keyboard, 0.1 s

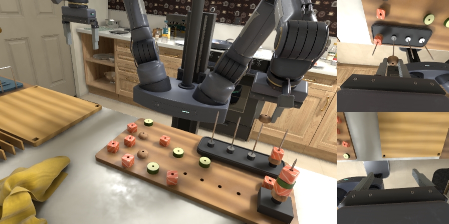R -311 159 800, 0 100 0, -94 0 34, 110. L 287 241 485, 16 91 37, -92 0 40, 31. Base. Camera 421, 4 46 88, 100 -9 0

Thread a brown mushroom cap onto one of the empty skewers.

L> a1 f6 q1 x1
